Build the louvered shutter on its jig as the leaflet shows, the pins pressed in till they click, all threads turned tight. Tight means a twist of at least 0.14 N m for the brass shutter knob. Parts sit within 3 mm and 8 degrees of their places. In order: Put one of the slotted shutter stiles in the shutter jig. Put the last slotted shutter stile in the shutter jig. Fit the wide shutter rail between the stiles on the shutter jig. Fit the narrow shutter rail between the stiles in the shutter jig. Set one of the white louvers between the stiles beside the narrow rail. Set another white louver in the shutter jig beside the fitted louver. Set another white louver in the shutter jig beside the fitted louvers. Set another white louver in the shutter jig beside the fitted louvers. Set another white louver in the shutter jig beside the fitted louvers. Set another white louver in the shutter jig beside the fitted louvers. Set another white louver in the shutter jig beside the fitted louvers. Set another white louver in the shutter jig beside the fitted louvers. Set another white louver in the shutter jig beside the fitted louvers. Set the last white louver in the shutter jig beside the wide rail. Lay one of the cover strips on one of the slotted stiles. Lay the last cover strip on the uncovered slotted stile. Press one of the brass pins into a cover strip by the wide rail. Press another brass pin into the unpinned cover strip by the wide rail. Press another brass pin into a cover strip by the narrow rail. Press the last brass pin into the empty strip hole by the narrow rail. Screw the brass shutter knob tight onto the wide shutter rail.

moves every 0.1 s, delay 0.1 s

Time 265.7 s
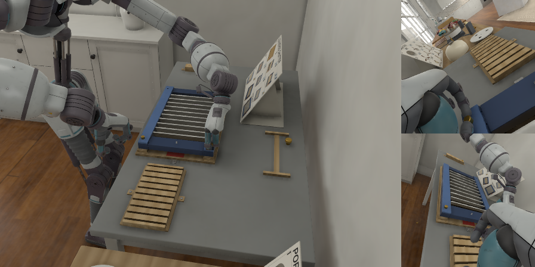C536 R433682485499600500561500579029t524524634i524593636m509555593e322577446 L515715531499600492517508598001t524458633i529429636m509444578e483653664

Lt501501500
Lt501501500i500499500
Lt501503500i499497500
Lt501508500i498491499m500501504
Lt500509501i498489499m500502508
Lt500509501m500502509
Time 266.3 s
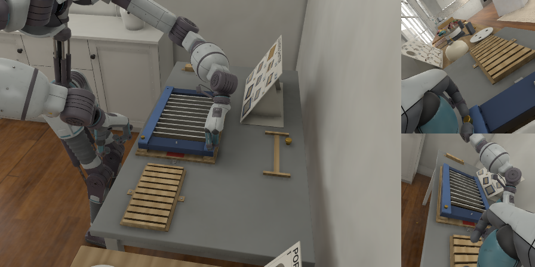C536 R433682485499600500561500579029t524524634i524593636m509555593e322577446 L515716531499600492517508598007t525462632i527425635m509444579e483653664

L500499501i500498500m500501509
L500490503t500505502m499500507
L501481508t499502501i500502501e506490511
L502481523t499497501e505489525
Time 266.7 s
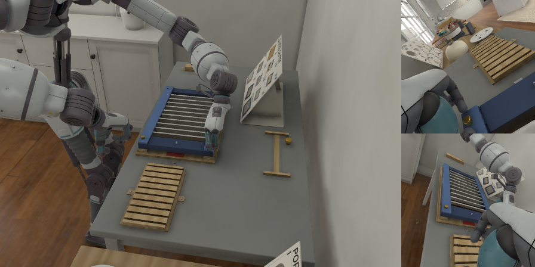C536 R433682485499600500561500579029t524524634i524593636m509555593e322577446 L514714532499600492517508598018t525470633i526418635m509446590e483653665

L502488540500499500500t500495500i500501500
L502496557500498500500t500495500
L503496565500496501500
L504498569500494501500t500498500e485495564
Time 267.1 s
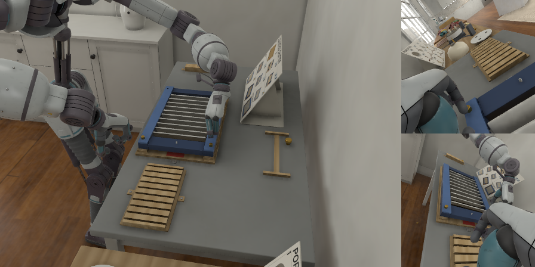C536 R433682485499600500561500579029t524524634i524593636m509555593e322577446 L516708546500600492516508598014t524466634i526419635m508446592e484650680

L504499569500493501500e483492563
L503501569500492501500e479491562
L503501568500491501500
L504500568500490501500
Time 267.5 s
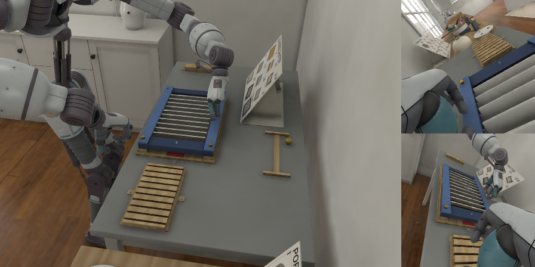C536 R433682485500600500561500579029t524524634i524593636m509555593e322577446 L517708575501600492506508599011t524464634i526419635m508446592e477647707

L503501569500489501500
L504501569500489500500e470483554
L503501568501489500500
L504500568501489501500
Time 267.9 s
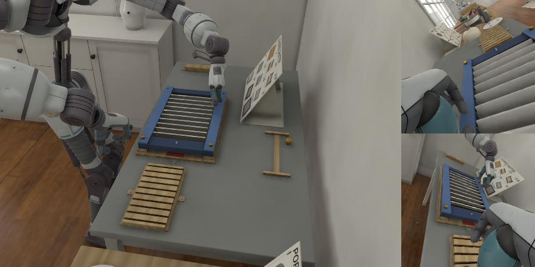C536 R433682485500600500561500579029t524524634i524593636m509555593e322577446 L519708603502600491491509599011t524464634i526419635m508446592e464642731

L503500568500489501500
L504501569500490500500
L503501568500490500500e466474538
L504501568500489501500
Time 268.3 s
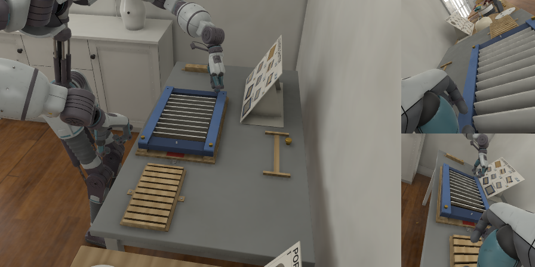C536 R433682485500600500561500579029t524524634i524593636m509555593e322577446 L521707631503600492475509597011t524464634i526419635m508446592e450633750

L504500568500489501500
L503501569501489500500
L504500569501489500500
L503501569500490500500
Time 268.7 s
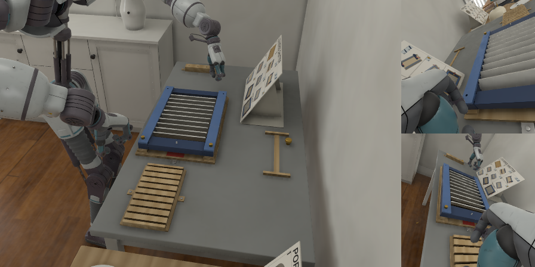C536 R433682485499600500561500579029t524524634i524593636m509555593e322577446 L523707659504600492461509592011t524464634i526419635m508446592e436622763

L504501568500490500500
L503503569501491500500
L504505568501493500500e480477512
L503509567500495501500e484482509
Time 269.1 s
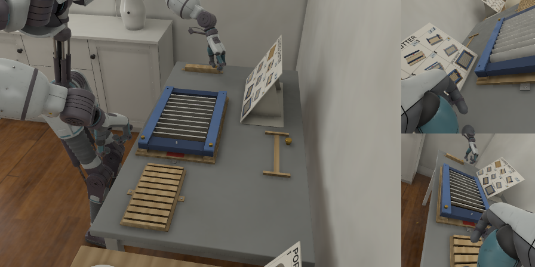C536 R433682485500600500561500579029t524524634i524593636m509555593e322577446 L524708688505600493448509585011t524464634i526419635m508446592e424612772

L504513563500496500500e488489506
L502522549
L502526530501499500500
L500528513
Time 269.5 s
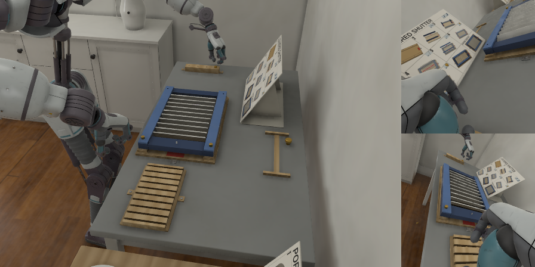C536 R433682485499600500561500579029t524524634i524593636m509555593e322577446 L526713713506600493444509582011t524464634i526419635m508446592e419607774

L500525504
L499515500
L500506499
hold
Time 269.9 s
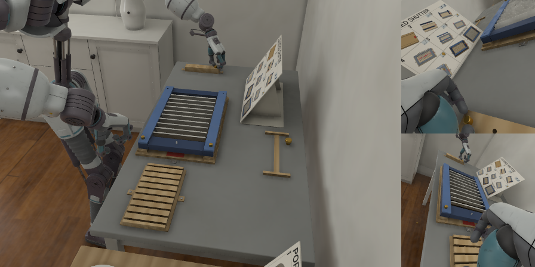C536 R433682485499600500561500579029t524524634i524593636m509555593e322577446 L526722716505600493443508582011t524464633i526419635m508446592e421612773

hold
Li500502500
Lt500498501i501505500
hold
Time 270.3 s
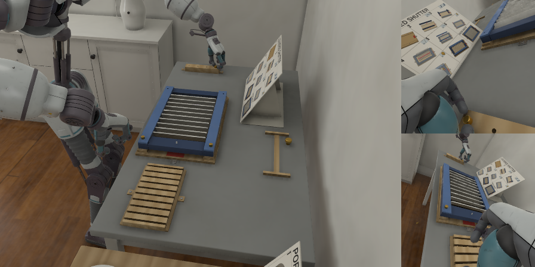C536 R432682485499600500561500579029t524524634i524593636m509555593e322577446 L526722716505600494443508582010t524463632i526419635m508446592e421612773

Lt500497501i501505500
Li500505500
Li500505500
Lt500498501i500505500
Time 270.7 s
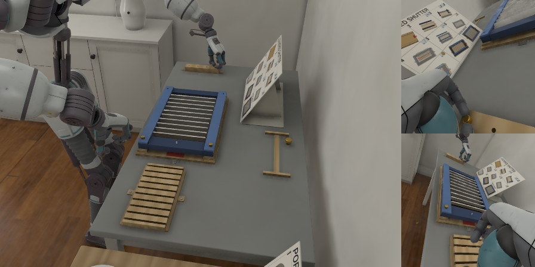C536 R432682485499600500561500579029t524524634i524593636m509555593e322577446 L526722717505600494443508582005t524461632i527425635m508446592e421612773

Lt500497501i501505500
Lt500500501i500501499
Lt501496499i501504498m500500498
Lt501492497i501508496m501500496
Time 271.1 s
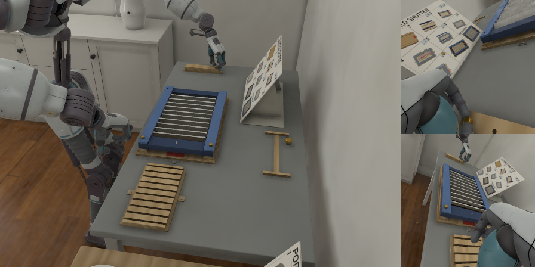C536 R432682485499600500561500579029t524524634i524593636m509555593e322577446 L526722716505600494443508582002t524460633i527429635m508446592e421612773

Lt501491496i502509495
L500502499t501490497i502510496m500500496
L500498499m500500496
L500492499m500500496
